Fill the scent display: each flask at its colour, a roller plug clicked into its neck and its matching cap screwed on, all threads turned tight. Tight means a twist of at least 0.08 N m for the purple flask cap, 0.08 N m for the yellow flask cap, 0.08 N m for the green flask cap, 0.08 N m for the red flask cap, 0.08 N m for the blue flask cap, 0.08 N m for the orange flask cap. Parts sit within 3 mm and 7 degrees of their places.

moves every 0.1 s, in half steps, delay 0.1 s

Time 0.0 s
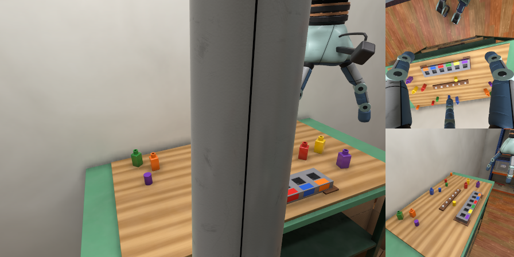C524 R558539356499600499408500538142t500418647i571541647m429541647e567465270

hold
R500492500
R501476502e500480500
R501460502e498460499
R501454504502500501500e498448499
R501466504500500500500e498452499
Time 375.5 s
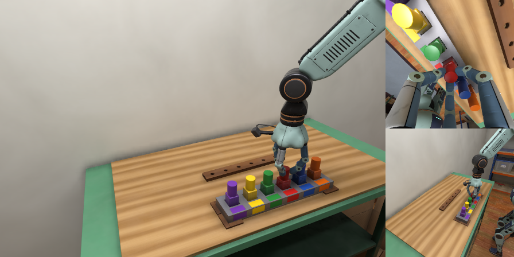C524 R568601399500600500570500571020t500483646i517510646m485509646e623478371

R500500500500516500500t500514493i480489489m519489489
R500500500500518500500t500515492i478489488m520487488
R500500500500518500500t500517491i475488486m522486486
R500500500500518500500t500519489i473488483m524484483
R500500500500520500500i472489483
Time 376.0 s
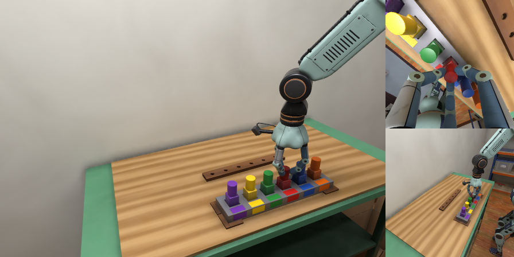C524 R568601399500600500580500560020t500484646i519508646m486510646e623478371

R499500502500520500500m522483484
R499500502500518500500i471491483
R499500502500518500500
R499500502500520500500
R499498502500520500500i469493483m520482484
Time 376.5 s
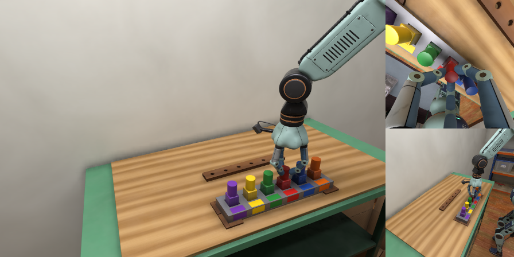C524 R568601399500600500589500545020t500484645i521506646m488511645e623478371

R499498502500516500500i468494483m519481485
R499500502500510500500i467496483m518480485
R499500502499508502500
R501500502499508502500t501518491i466497483
R501500502500508500500
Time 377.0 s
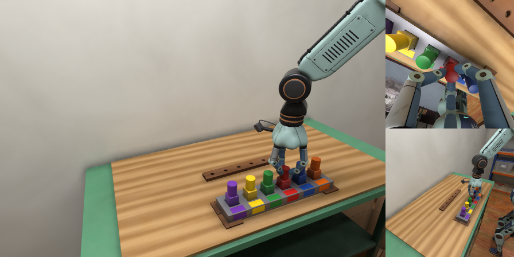C524 R567601399499600500593500536020t500485645i521506646m488511645e623478371

R501500502501508498500t501518491i465498482m518479485
R502500501500512500500t501518490i465499482m518478484
R500500500500518500500t501518490
R500500500500520500500t501517490i465500482m519476483
R500500500500520500500t501517490i465501482
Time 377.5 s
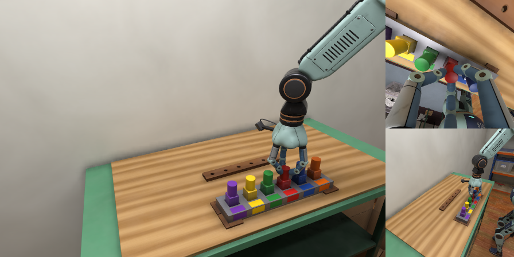C524 R567601399500600500597500526020t500485645i520506646m487512646e623478371

R502500501500522500500t501517491
R502500501500520500500t502518490i465500481m518475483
R500500500500512500500t502519490i468495482
Rt502519490i468496482
Rt502519490m518474483
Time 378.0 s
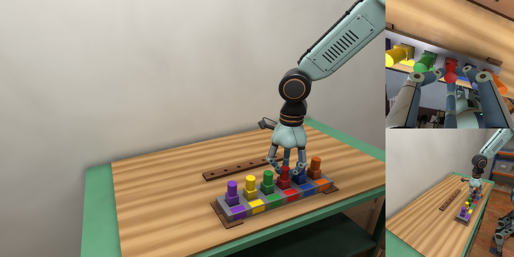C524 R567601399500600500599500513020t500484646i517510646m487511646e623478371

Rt502519490m517474483
Rt501514493i475493487m517481487
R501498498t500505498i491499497m505493497
Rt500499500i501501500m499500500
R500496500t500497500i502503500m497501500
Rt500495500i503504500m495502500
R500492500t500485500i511508500m485506500
R500482500m486505500
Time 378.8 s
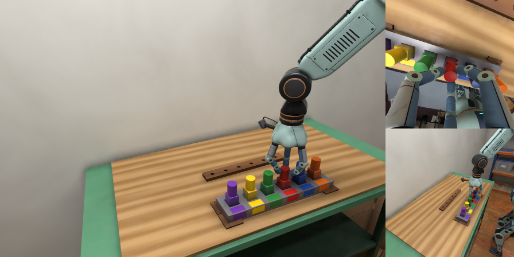C524 R568600399500600500599500512033t500476646i523514647m481514646e624478370

R500464500t500491500i506503500m490503500
R502448501m496500500
R502428501
R500418500
R500422500
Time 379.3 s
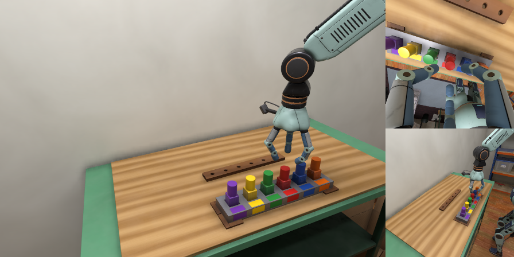C524 R568584399500600500599500512051t500467646i529517647m471517646e631471366

R500436500
R500456500
R500476500
R499488502
hold
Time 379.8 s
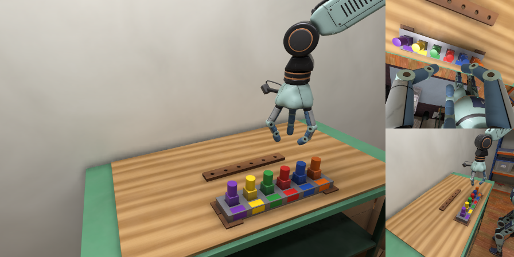C524 R568573399500600500599500512051t500467646i529517647m471517646e635468364

hold
hold
hold
hold
hold
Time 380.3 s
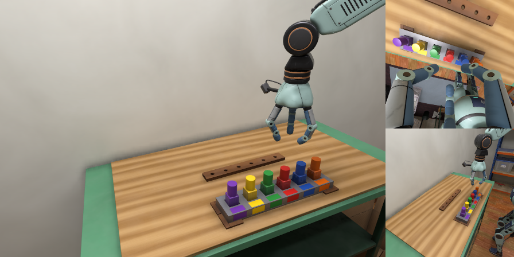C524 R568573399500600500599500512051t500467646i529517647m471517646e635468364

hold
hold
